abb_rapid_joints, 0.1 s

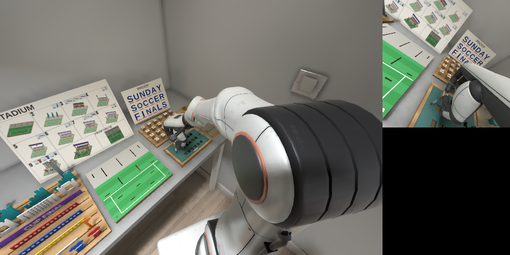R joints 12 -6 133 36 32 -77, 519 -4 31, -1 0 -100, 93 36 -1, 2, tips 24 50 155, 25 83 157, 9 64 90, -14 60 80, -31 59 72. Torso joints 370. Camera 16 125 637, 66 -27 -70, -38 -92 0
MoveAbsJ [11.8,-6.0,133.5,36.0,32.3,-76.6], vmax, fine, tool0;
g_MoveTo 2.5;
Set_thumb [24.4,49.7,154.6];
Set_index [25.4,83.1,156.8];
Set_middle [9.1,63.8,89.6];
Set_ring [-14.3,60.4,79.6];
Set_little [-31.2,59.3,72.0];
Set_torso [370.4];

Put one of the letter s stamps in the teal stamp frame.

MoveAbsJ [11.8,-6.0,133.5,36.1,32.3,-76.6], vmax, fine, tool0;
g_MoveTo 5.3;
Set_thumb [24.6,48.3,154.6];
Set_index [25.4,84.7,156.8];
Set_ring [-14.4,59.3,79.5];
Set_little [-30.6,59.3,71.9];
